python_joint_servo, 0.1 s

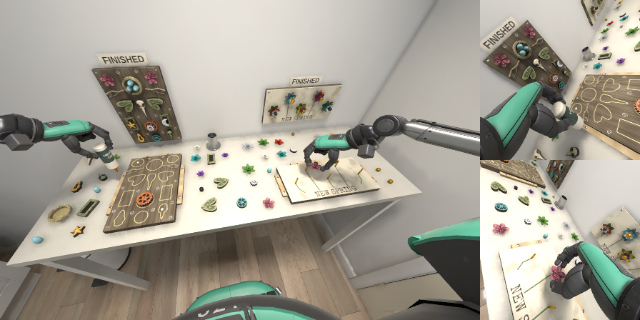R joints 57 94 -68 112 104 -42 -27, 421 -364 88, -1 2 -100, 79 61 0, 33, tips 15 22 124, 24 69 126, 6 71 125, -10 41 61, -22 41 55. L joints 55 67 -47 86 99 -54 -34, 568 327 149, 14 -11 -98, -75 64 -18, 28, tips 16 -25 124, 24 -68 126, 6 -68 125, -10 -43 56, -22 -42 51. Torso joints 300. Base. Head -12 42. Camera 109 -25 497, 68 -15 -72, -21 -98 1
right.servo_j([1.001, 1.642, -1.183, 1.962, 1.823, -0.734, -0.480])
right.gripper.move(0.033)
right.move_thumb(0.015, 0.022, 0.124)
right.move_index(0.024, 0.069, 0.126)
right.move_middle(0.006, 0.071, 0.125)
right.move_ring(-0.010, 0.041, 0.061)
right.move_little(-0.022, 0.041, 0.055)
left.servo_j([0.965, 1.161, -0.813, 1.508, 1.728, -0.945, -0.587])
left.gripper.move(0.028)
left.move_thumb(0.016, -0.025, 0.124)
left.move_index(0.024, -0.068, 0.126)
left.move_middle(0.006, -0.068, 0.125)
left.move_ring(-0.010, -0.043, 0.056)
left.move_little(-0.022, -0.042, 0.051)
torso.move(0.300)
base.move(0.000, 0.000, 0.000)
head.move(-0.209, 0.736)

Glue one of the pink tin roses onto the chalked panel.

right.servo_j([1.002, 1.642, -1.181, 1.970, 1.812, -0.736, -0.468])
right.gripper.move(0.018)
right.move_thumb(0.015, 0.027, 0.123)
right.move_index(0.024, 0.066, 0.126)
right.move_middle(0.006, 0.069, 0.124)
right.move_ring(-0.010, 0.041, 0.060)
right.move_little(-0.021, 0.040, 0.056)
left.servo_j([0.962, 1.165, -0.810, 1.505, 1.737, -0.945, -0.595])
left.gripper.move(0.014)
left.move_thumb(0.017, -0.034, 0.122)
left.move_index(0.024, -0.064, 0.125)
left.move_middle(0.006, -0.064, 0.124)
left.move_ring(-0.010, -0.043, 0.055)
left.move_little(-0.021, -0.041, 0.052)
base.move(0.012, 0.039, 0.059)
head.move(-0.210, 0.734)
